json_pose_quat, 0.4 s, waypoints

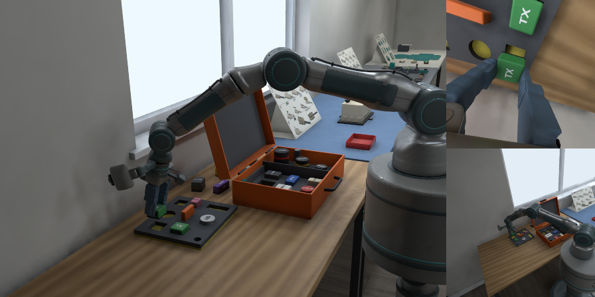R 672 449 81, 24 5 -97, -21 98 0, 42. Base. Camera -247 1276 685, 58 -75 -32, -80 -60 -3
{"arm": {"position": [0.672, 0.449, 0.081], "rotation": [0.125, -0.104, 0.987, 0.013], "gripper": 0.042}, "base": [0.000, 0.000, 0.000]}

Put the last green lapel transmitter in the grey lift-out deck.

{"arm": {"position": [0.673, 0.450, 0.046], "rotation": [0.127, -0.104, 0.986, 0.014], "gripper": 0.033}, "base": [0.000, 0.001, 0.000]}
